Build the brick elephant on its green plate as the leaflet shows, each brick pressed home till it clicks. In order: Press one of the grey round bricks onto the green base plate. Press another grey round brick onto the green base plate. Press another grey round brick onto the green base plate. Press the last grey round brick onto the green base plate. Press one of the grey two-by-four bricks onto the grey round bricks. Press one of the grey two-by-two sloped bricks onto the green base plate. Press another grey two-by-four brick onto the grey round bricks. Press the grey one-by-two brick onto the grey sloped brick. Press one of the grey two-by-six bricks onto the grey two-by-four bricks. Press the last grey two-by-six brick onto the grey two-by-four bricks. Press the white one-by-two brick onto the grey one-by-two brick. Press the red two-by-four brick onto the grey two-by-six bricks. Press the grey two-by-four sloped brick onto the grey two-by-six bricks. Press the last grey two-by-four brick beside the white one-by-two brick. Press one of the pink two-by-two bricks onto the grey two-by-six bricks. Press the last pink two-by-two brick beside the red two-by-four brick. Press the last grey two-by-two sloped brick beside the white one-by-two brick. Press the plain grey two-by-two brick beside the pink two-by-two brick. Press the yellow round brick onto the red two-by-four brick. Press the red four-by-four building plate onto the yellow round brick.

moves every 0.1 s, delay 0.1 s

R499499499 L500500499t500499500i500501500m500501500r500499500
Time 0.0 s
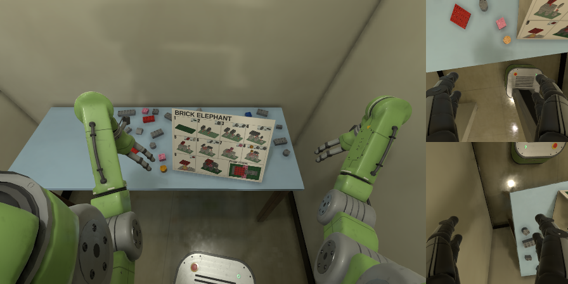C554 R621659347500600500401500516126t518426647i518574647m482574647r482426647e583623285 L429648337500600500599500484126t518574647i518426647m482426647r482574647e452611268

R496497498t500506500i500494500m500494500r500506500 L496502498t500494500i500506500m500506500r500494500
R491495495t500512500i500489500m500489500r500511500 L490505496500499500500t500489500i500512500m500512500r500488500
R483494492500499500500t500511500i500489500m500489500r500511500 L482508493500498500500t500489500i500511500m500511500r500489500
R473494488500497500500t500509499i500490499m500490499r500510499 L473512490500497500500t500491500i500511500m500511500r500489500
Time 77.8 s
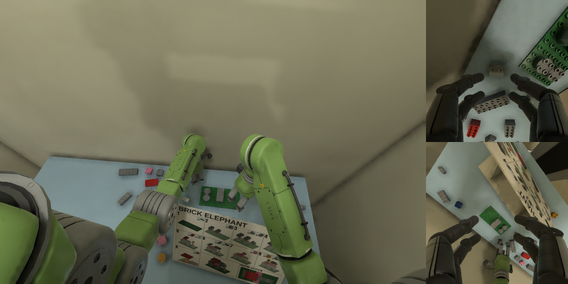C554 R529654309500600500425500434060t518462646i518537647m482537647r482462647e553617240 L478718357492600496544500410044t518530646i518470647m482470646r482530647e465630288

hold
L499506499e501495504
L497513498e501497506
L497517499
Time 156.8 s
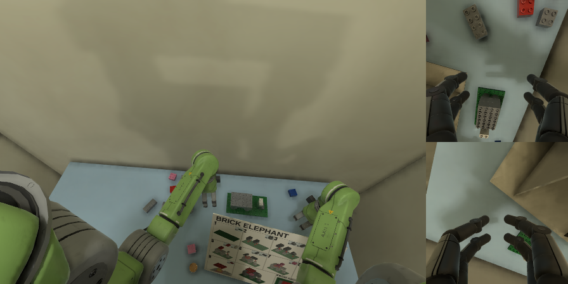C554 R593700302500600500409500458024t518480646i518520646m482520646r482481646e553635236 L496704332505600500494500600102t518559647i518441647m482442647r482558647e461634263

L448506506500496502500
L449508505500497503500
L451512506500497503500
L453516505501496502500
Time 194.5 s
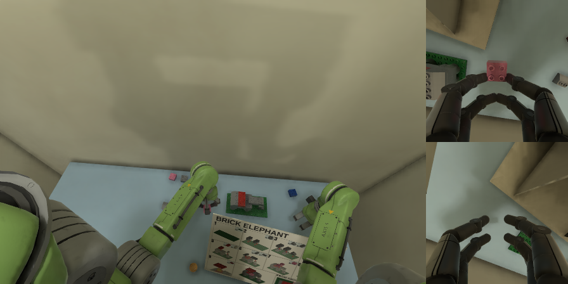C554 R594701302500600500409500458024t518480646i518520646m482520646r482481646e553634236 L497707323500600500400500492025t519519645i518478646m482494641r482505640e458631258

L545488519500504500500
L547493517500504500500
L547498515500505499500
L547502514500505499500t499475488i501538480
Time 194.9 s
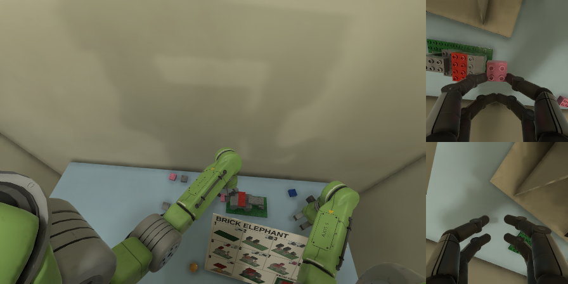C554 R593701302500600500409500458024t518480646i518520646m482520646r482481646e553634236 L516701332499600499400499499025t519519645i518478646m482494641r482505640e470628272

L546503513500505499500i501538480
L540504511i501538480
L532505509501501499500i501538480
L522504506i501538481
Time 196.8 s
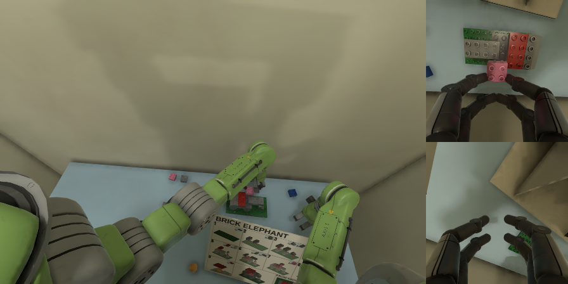C554 R593701301500600500409500458024t518480646i518520646m482520646r482481646e552634236 L543705341500600500400500506025t518519645i518478646m482494641r482505640e490622288

L500506501i501538480
L500508500i501538480
L498509499i501538480
L497508497i501538480
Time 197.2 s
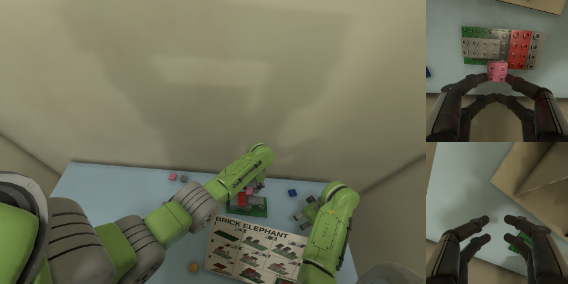C554 R593701301500600500409500458024t518480646i518520646m482520646r482481646e552634236 L543708341501600499400501506025t518519645i518478646m482494641r482505640e491622289

L497506497i501538480
L498503498i501538480
L499501499i501538480
Lt500475489i501538480
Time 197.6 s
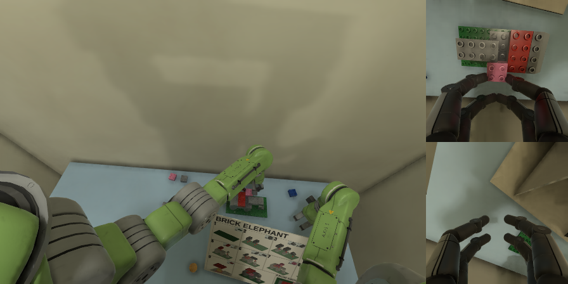C554 R593701301500600500409500458024t518480646i518520646m482520646r482481646e552634236 L543710341501600499400501506025t518519645i518478646m482494641r482505640e491623289

Li501538480
Li501538480
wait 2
L498500500500501500500
L498501500
L499501500
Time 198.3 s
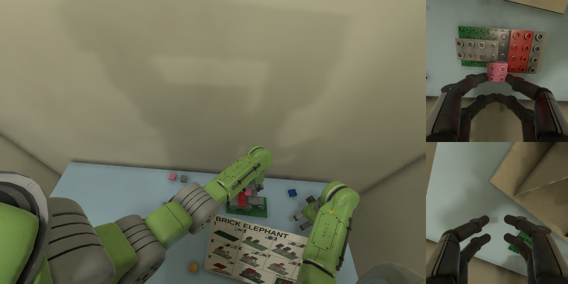C554 R593701301500600500409500458024t518480646i518520646m482520646r482481646e552634236 L543711341501600499400501507025t518519646i518478646m482494641r482505640e491623289

hold
L499500498
L499500498501500499500
L499501498503500499500
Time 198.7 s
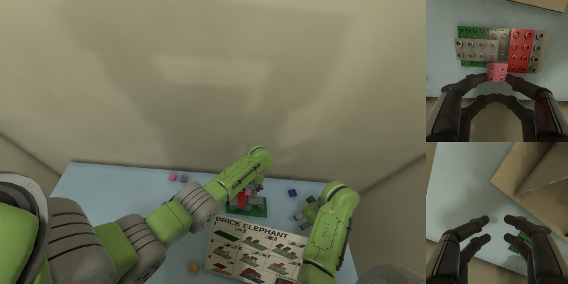C554 R593701301500600500409500458024t518480646i518520646m482520646r482481646e552634236 L543711341501600499400501507025t518519646i518478646m482494641r482505640e491623289

L499502498506500500500
L498502497508500500500
L498502497509500499500
L498502497510500499500
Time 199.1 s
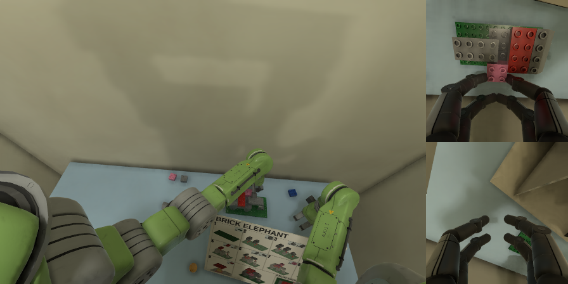C554 R593701301500600500409500458024t518480646i518520646m482520646r482481646e552634236 L543711341501600507400501507025t518519646i518478646m482494641r482505640e489625285

L498501497510500499500
L498501497507500499500
L498501498
L499500500
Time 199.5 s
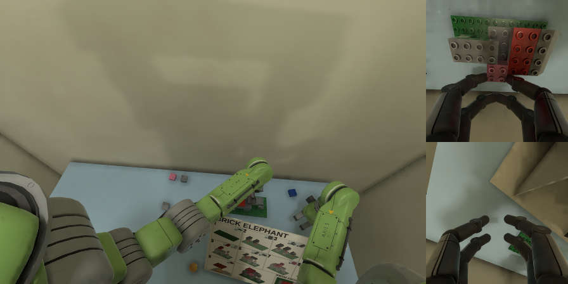C554 R593701302500600500409500458024t518480646i518520646m482520646r482481646e552634237 L543711341503598519400501507025t518519646i518478646m482494641r482505640e485629280

L499500500499500500500
hold
hold
R499495503t500496500i500503500m500504500r500496500 L499499499501499500500t500480492i501530487m500515492r500486492
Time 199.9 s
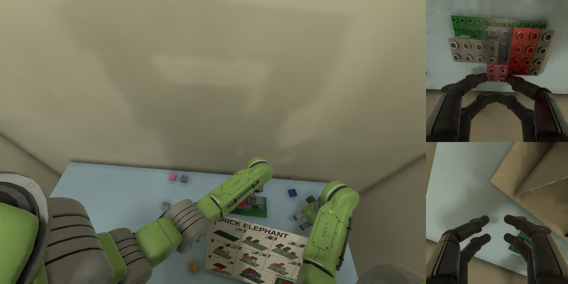C554 R593701302500600500409500458024t518480646i518520646m482520646r482481646e552634236 L543711340503598518400501507025t518519646i518478646m482494641r482505640e485629280

R498491507t500491500i500509500m500509500r500491500 Lt500493498i500511497m500505498r500495498
R499492508500498500500 Lt500501500i500499500m500499500r500501500
R499495508500495499500 L499499500t500501500i500499500
R499498508500491499500 L499498500500501500500t500501500i500499500m500499500r500501500
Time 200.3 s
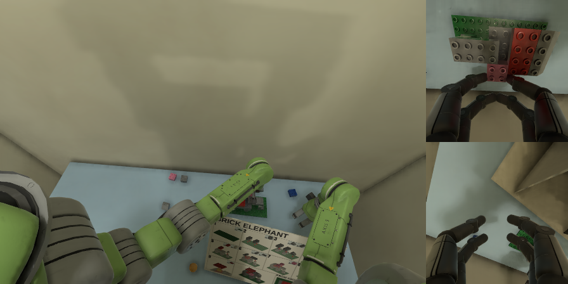C554 R593698304500600500410500457038t518473646i518527646m482527646r482474646e553633238 L543711340502598519400501506028t518521646i518477646m482493641r482506641e485629280

R499499508500487499500 L499495500t500502500i500499500m500498500r500502500
R498499509501486499500 L498490499t500506500i500495500m500492502r500508502
R498499510501486499500 L497486499t500506500i500493500m500486503r500515504
R498499508500487498500 L492483499500499500500t500503500i500496500m500485504r500516504
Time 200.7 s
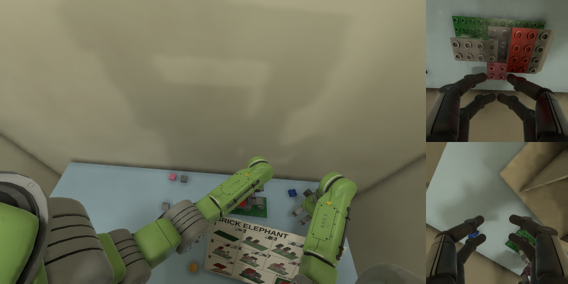C554 R593698308501600500418501442042t518471646i518529646m482529646r482472646e555633240 L542709340502598519400501507034t518524646i518474646m482490642r482509641e484628279

R499499507500490498500 L484482499499498500500i500499500m500489503r500512503
R499499508 L475486499497495499500t501500500i500502500m500493502r500507502
R498499509501498500500 L465492499496491499500r500504501
R498499506 L457496499495489499500
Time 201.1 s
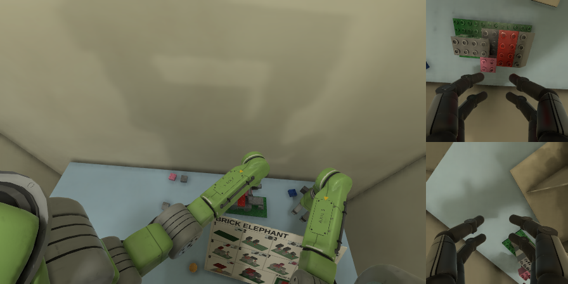C554 R593698312503600501427502431042t518471646i518529646m482529646r482472646e556633243 L536702340503598517400502503041t518527646i518471646m482475646r482525646e479628276

L452498499494488500500m500499500
L450499499494488500500m500499500
L449500499494488500500r500501500
L450500499494488500500
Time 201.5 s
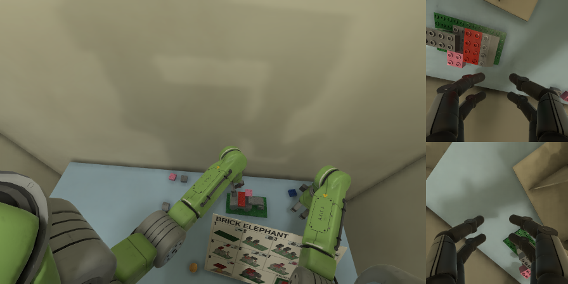C554 R593698314503600501428503431042t518471646i518529646m482529646r482472646e557633244 L516701339502600510401503486040t519528646i518472646m482473646r482527646e469629272

L453500499495488501500
L458499499495490501500
L466499499496492501500
L476500499
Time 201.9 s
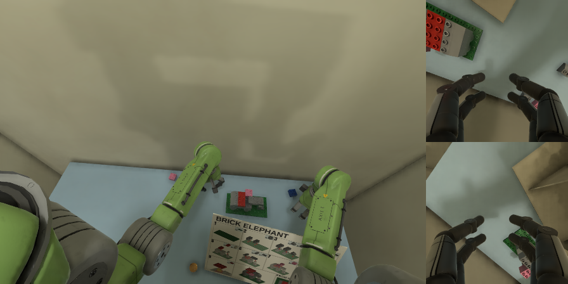C554 R593698314503600501428503431042t518471646i518529646m482529646r482472646e557633244 L496701339501600502405502469040t519528646i518472646m482473646r482528646e463628268

L484501499e496504497
Re500501500 L492500499500500501500e498504498
L497500498
hold
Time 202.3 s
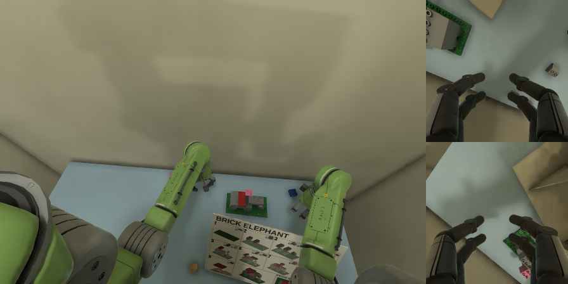C554 R593697314503600501428503431042t518471646i518529646m482529646r482472646e557633244 L489700339501600500406501465040t519528646i518472646m482473646r482528646e461629267

hold
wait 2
B500500502
B499501509
B498501519
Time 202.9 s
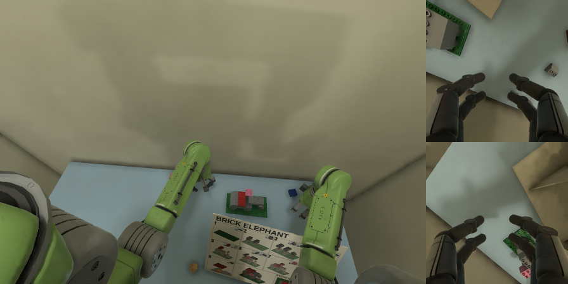C554 R593697314503600501428503431042t518471646i518529646m482529646r482472646e557633244 L488700338500600500406500465040t519528646i518472646m482473646r482528646e461629267

B497501528
B496501537
B495502546
B494503554
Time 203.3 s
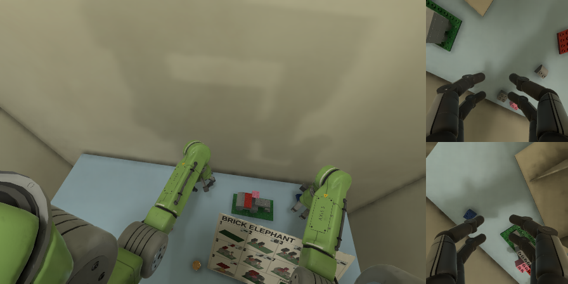C554 R593697314503600501428503431042t518471646i518529646m482529646r482472646e556633244 L488700338500600500406500465040t519528646i518472646m482473646r482528646e461629267

B493503560
R499499499 B492503566
B492503572
B492503575
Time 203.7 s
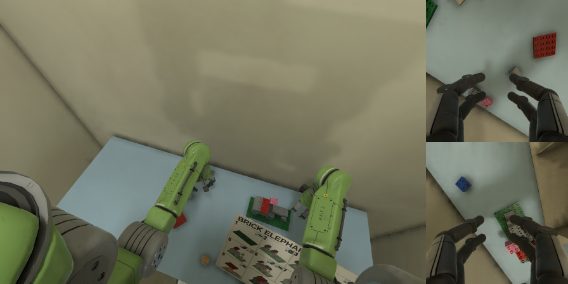C554 R593697314503600501428503431042t518471646i518529646m482529646r482472646e557633244 L488701338500600500406500465040t519528646i518472646m482473646r482528646e461629267

B491503578
B491503580
B491503580
B491503579
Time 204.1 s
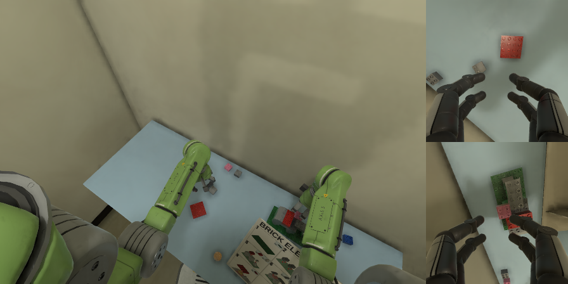C554 R593697314503600501428503431042t518471646i518529646m482529646r482472646e557633244 L488700338500600500406500465040t519528646i518472646m482473646r482528646e461629267

B491503577
B492503574
B492503569
B493502563
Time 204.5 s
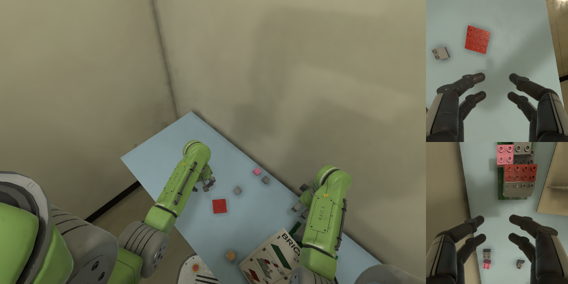C554 R593697314503600501428503431042t518471646i518529646m482529646r482472646e557633244 L489700338500600500406500465040t519528646i518472646m482473646r482528646e461629267

B494502557
B495502550
B495502542
B496502533
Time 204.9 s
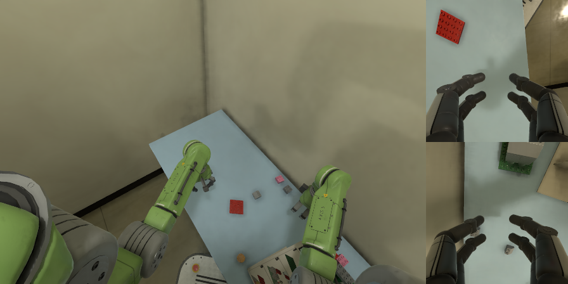C554 R593697314503600501428503431042t518471646i518529646m482529646r482472646e557633244 L489700339500600500406500465040t519528646i518472646m482473646r482528646e461629267

B497501523
B499500514
hold
hold
